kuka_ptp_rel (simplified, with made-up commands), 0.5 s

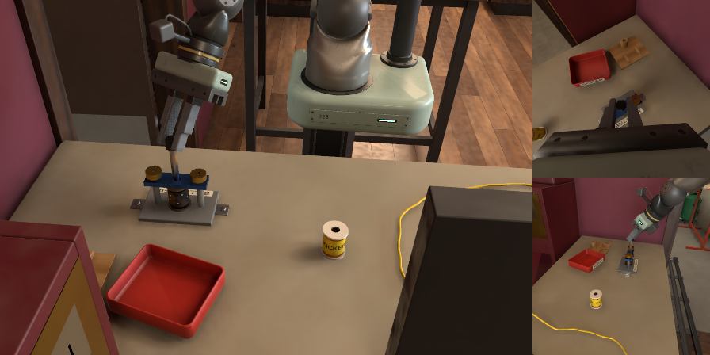R joints 4 13 -28 120 32 15 149, 515 -253 136, 52 -26 -81, -44 -90 0, 17. Torso joints 475. Camera 1155 -41 601, -77 -8 -63, -11 99 1

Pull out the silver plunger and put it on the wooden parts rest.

PTP_REL {A1 6.84, A2 7.66, A3 2.81, A4 -21.18, A5 -1.40, A6 15.31, A7 -0.83}
GRIP(0.0)
